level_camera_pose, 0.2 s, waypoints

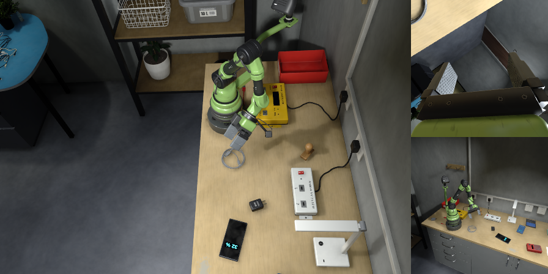R -6 1072 716, -61 59 -53, 21 -53 -82, 94. Camera 1265, -8 82 57, 100 10 0
R499768429439559447521447418094

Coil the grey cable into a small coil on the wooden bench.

R499766428440558445520445419094
